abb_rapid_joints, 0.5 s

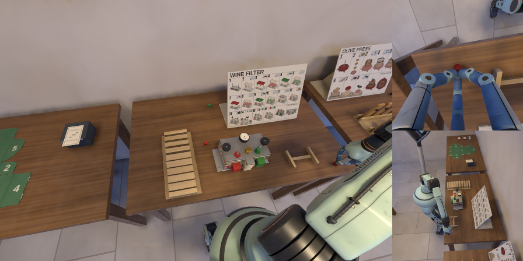R joints 66 53 87 7 37 -122, 219 -527 41, 0 -1 -100, 64 77 -1, 4, tips 0 -10 146, 8 5 146, -10 6 146. Torso joints 314. Base. Head -10 56. Camera 39 197 754, 55 -10 -83, -17 -98 0
MoveAbsJ [65.9,53.5,86.8,6.9,37.3,-121.5], vmax, fine, tool0;
g_MoveTo 4.2;
Set_thumb [0.0,-9.6,145.6];
Set_index [8.3,4.7,145.8];
Set_middle [-9.6,5.8,145.7];
Set_torso [313.5];
Set_base [0.0,0.0,0.0];
Set_head [-10.0,56.1];

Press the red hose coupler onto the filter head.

MoveAbsJ [60.4,38.4,107.1,7.5,31.7,-116.9], vmax, fine, tool0;
g_MoveTo 0.0;
Set_thumb [0.0,2.7,138.5];
Set_index [-8.6,-4.7,134.5];
Set_middle [7.3,-3.9,134.5];
Set_base [0.0,-0.1,0.0];
